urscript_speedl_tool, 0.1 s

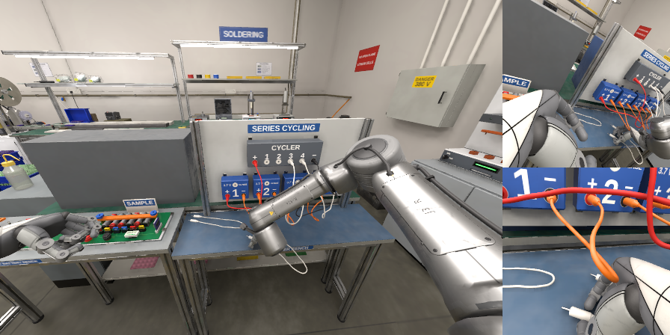R 11 578 498, -42 88 22, 46 -1 89, 7, tips 17 35 121, 18 68 123, 7 47 80, -11 44 71. L -367 319 267, 88 47 -4, 0 -9 -100, 11, tips 17 -31 122, 18 -70 123, 7 -47 80, -11 -43 71. Base. Camera 1341, 0 44 90, 100 0 0

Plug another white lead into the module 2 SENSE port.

speedl(in_tool([0.000, 0.000, 0.000, 0.00, 0.00, 0.00]), a=5) # right
rq_move(228) # right
set_thumb([0.000, 0.000, 0.000]) # right
set_index([0.000, 0.000, 0.000]) # right
set_middle([0.000, 0.000, 0.000]) # right
set_ring([0.000, 0.000, 0.000]) # right
speedl(in_tool([0.000, 0.000, 0.000, 0.00, 0.00, 0.00]), a=5) # left
rq_move(229) # left
set_thumb([0.000, 0.000, 0.000]) # left
set_index([0.000, 0.000, 0.000]) # left
set_middle([0.000, 0.000, 0.000]) # left
set_ring([0.000, 0.000, 0.000]) # left
set_base([0.000, 0.000, 0.00])
